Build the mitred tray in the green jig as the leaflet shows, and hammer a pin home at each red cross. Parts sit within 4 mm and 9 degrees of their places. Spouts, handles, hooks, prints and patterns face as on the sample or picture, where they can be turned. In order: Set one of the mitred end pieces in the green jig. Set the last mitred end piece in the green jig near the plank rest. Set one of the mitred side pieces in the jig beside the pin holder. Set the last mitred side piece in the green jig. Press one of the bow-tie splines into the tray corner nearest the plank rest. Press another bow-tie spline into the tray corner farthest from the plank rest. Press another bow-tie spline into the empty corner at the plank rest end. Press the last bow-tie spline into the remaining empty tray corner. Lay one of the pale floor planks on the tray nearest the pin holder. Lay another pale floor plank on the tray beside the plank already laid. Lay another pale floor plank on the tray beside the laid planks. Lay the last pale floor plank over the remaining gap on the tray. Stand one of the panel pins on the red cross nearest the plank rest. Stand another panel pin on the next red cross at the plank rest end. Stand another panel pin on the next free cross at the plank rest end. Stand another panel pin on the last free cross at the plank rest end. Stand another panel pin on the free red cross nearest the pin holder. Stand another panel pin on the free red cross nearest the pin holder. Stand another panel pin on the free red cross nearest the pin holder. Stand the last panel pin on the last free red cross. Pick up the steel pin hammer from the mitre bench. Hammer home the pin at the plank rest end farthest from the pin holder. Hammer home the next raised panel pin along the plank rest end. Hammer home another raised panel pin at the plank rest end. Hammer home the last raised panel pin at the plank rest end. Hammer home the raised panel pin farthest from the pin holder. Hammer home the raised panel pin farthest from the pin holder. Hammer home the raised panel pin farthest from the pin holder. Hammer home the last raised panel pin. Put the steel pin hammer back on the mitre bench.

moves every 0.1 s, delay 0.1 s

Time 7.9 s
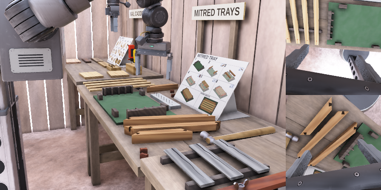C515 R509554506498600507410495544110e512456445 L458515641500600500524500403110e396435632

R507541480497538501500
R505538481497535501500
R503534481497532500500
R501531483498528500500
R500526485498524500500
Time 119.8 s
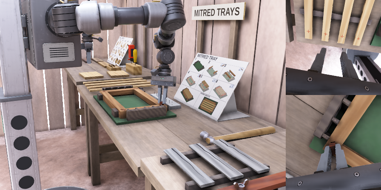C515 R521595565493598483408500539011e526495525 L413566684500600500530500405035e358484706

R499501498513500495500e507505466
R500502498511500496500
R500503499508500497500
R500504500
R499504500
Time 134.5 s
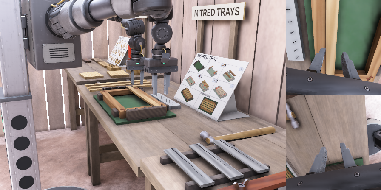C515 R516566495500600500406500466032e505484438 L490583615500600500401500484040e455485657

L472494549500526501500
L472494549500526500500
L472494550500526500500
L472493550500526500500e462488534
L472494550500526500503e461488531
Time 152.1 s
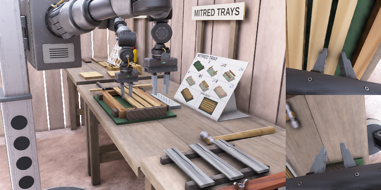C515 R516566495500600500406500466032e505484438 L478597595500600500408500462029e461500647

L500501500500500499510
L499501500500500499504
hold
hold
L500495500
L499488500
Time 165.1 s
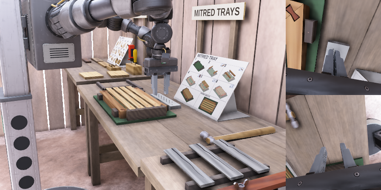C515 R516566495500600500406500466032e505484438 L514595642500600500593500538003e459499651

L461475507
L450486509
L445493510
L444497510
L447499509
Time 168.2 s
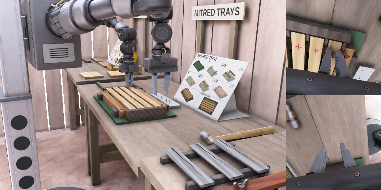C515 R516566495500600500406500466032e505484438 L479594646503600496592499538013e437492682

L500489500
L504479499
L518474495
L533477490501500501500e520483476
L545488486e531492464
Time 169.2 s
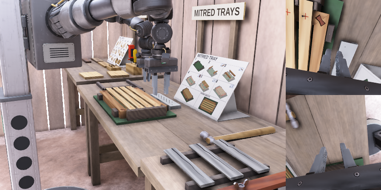C515 R516566495500600500406500466032e505484438 L506585638501600499592500538013e454488660

L523523494501500500500
L510521498
L503514500
L500507501
hold
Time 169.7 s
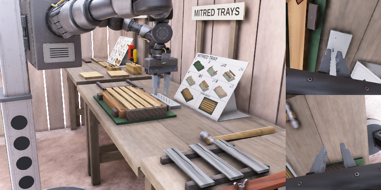C515 R516566495500600500406500466032e505484438 L517595635500600500592500538013e462498645

hold
hold
hold
L501508500
L501516499
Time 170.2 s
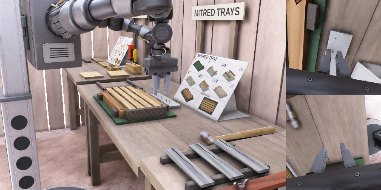C515 R516566495500600500406500466032e505484438 L517595635500600500592500538013e462499646

L501521498
L501518499
L500511500
hold
hold
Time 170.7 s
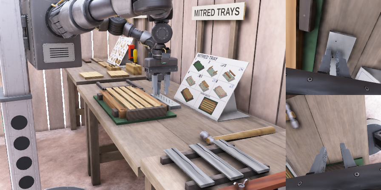C515 R516566495500600500406500466032e505484438 L518603635500600500592500538013e462505643

L500500500500500500487
hold
L500500500
hold
hold
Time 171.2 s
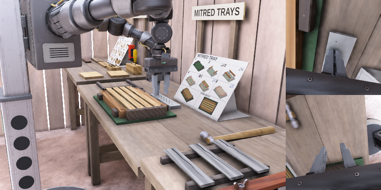C515 R516566495500600500406500466032e505484438 L518603635500600500592500538003e462505643

hold
L500492500
L500484500
L500472500
L498465501
L489460503
L478462505e486469529
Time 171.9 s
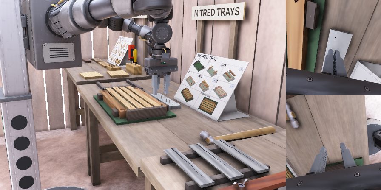C515 R516566495500600500406500466032e505484438 L518593635500600500592499538003e462497645

L464475507e479477541
L453489510
L447498511
L447500511
L447500510
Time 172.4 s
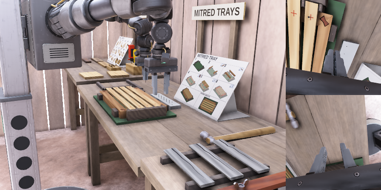C515 R516565495500600500406500466032e505484438 L499582639501600500592499538003e450486665

L447501510
L449503510
L453506510
L468511507
L483514504
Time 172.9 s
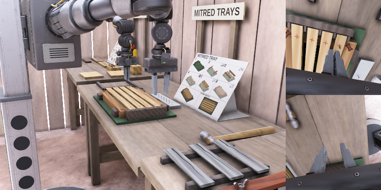C515 R516565495500600500406500466032e505484438 L473583643501600500592499538003e436485682

L493512501
L498506500
hold
hold
L501505497499500498500
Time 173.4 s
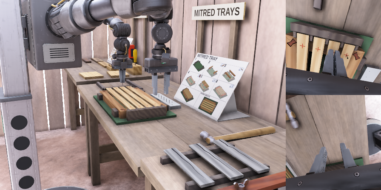C515 R516566495500600500406500466032e505484438 L468588644500600500592500538003e434489685

L503509494498500497500
L502511495498500497500
L501510498
L500510500
L500512500
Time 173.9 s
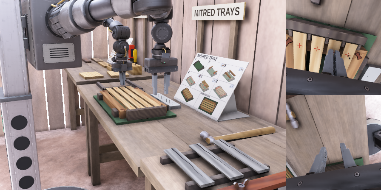C515 R516566495500600500406500466032e505484438 L469591643504600498592497538003e434492685

L500515500
L500517500
hold
hold
hold
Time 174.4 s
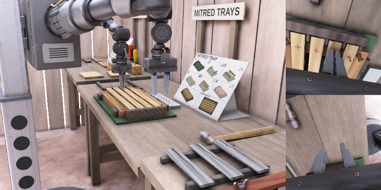C515 R515565495501600500406501466032e505484438 L469593643504600498592497538003e434494685

L500506500
L500502500500500501510
L500501500
hold
hold
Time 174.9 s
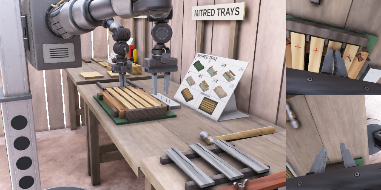C515 R516566495500600500406500466032e505484438 L469593643503600498592498538012e434494685

L500497500
L500488500
L504478499e499481499
L518474494e508479490
L534477489500500501500e519482479
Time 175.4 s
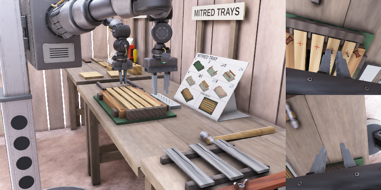C515 R516565495500600500406500466032e505484438 L471588642504600498592497538013e434490685

L546488486
L552498484501500501500
L553504483501500501500
L553505484
L553505484501500500500
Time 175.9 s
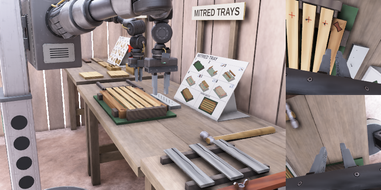C515 R516566495500600500406500466032e505484438 L495584635501600499592499538013e447487670

L552506484501501500500
L547512485501501501500
L539519488
L525523493
L511521498
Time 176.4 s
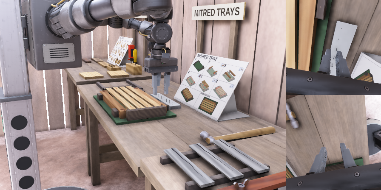C515 R516566495500600500406500466032e505484438 L519591627499600500593501538013e463498640

L503514501
L500508501
hold
hold
hold
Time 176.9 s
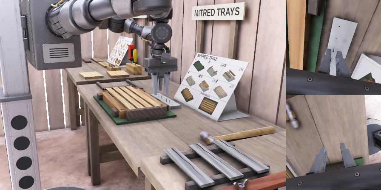C515 R516566495500600500406500466032e505484438 L520595628500600500593500538013e464501639

hold
L500508500
L501516500
L501520500
L501517501
L500511500
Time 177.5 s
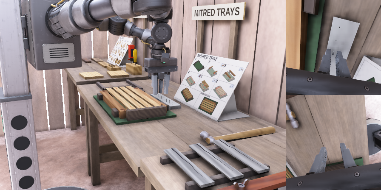C515 R516566495500600500406500466032e505484438 L520600628500600500593500538013e464505637

L500504500
hold
L499500500500500499487
hold
L500500501500500500500
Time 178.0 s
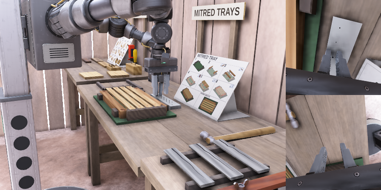C515 R516566495500600500406500466032e505484438 L520603628500600500593500538013e464507637

hold
hold
hold
hold
L500492500
L500484500
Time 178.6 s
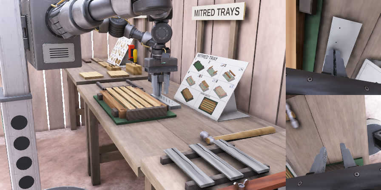C515 R516566495500600500406500466032e505484438 L520603628500600500593500538003e464507636

L500472500
L497464500
L488459503
L477463505
L463476509
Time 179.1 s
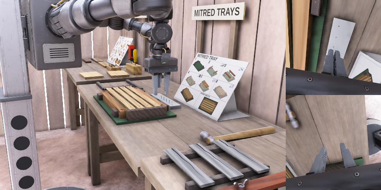C515 R516566495500600500406500466032e505484438 L519589628501600500593499538003e463495642

L452489511
L446498512
L446500512
L446501511
L446501511500499501500
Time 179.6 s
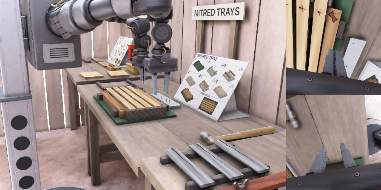C515 R516565495500600500406500466032e505484438 L496582633501600500593499538003e450487666

L445501511
L446501512e473496529
L448503512
L453506510
L467511507
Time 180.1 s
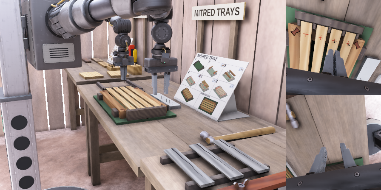C515 R516566495500600500406500466032e505484438 L468583638501600500592499538003e436485682

L482515504
L493512501
L498506500
hold
hold
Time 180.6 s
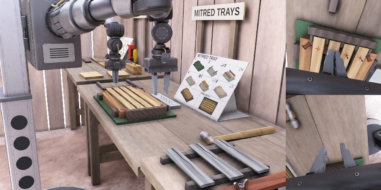C515 R516566495500600500406500466032e505484438 L459588640500600500592500538003e432490686

hold
hold
L502505497501500501500
L503509495501500502500
L502511496501500502500
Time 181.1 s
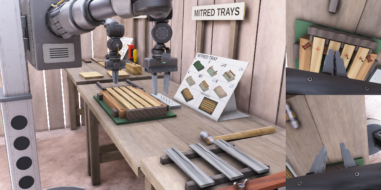C515 R516565495500600500406500466032e505484438 L459588640500600500592500538003e433490686

L501510499
L500509500
L500512501
L500516501
L500517501
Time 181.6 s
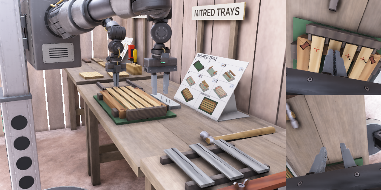C515 R515565495501600500406501466032e505484438 L460592639499600502592501538003e435493684

hold
L500512501
hold
hold
L500506501
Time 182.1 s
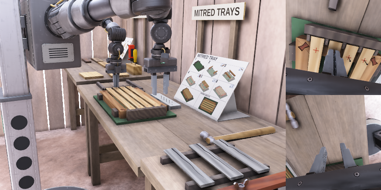C515 R515565495501600500406501466032e505484438 L460593639498600501592501538003e435494684

L500502501500500500510
L500501501
hold
hold
L499497499
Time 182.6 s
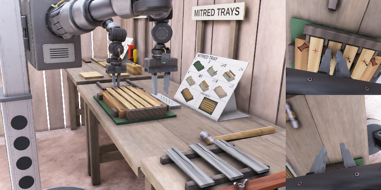C515 R516566495500600500406500466032e505484438 L460593639498600501592501538013e435494684

L500488499
L505478499
L519474495e507477490
L535476489e517479480
L547487485e524490474
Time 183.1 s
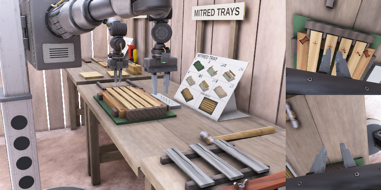C515 R516565496501600500406501466032e505484438 L467584637499600501592501538013e438486680

L552498483e528501469
L554504483e529506466
L555505484499500499500e528505463
L555505484e527508461
L554504483
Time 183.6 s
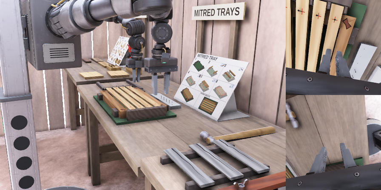C515 R516565495500600500406500466032e505484438 L492584630498600500592502538013e450487666

L555504483
L554506484500500498500
L549511485
L540518488
L526521493
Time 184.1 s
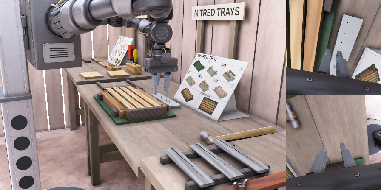C515 R516566495500600500406500466032e505484438 L518588621499600500592501538013e463494642

L512521497
L504515500
L501508501
hold
hold
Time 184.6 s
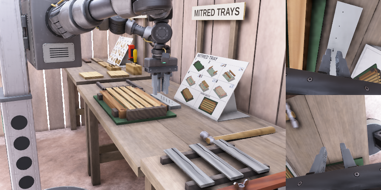C515 R516565495500600500406500466032e505484438 L523595620500600500592500538013e466503629

hold
L500508500
L500516500
L500521500
L501519500
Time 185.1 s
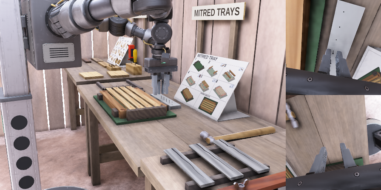C515 R516566495500600500406500466032e505484438 L523599620500600500592500538013e466505629

L500511500
hold
hold
L500500500500500499487
L500500500
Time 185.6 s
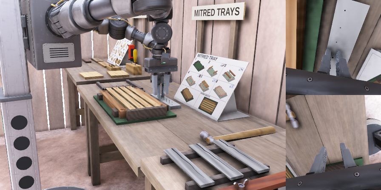C515 R516565495500600500406500466032e505484438 L523603620500600500592500538013e466509627

hold
hold
hold
hold
L500492500
L500483500
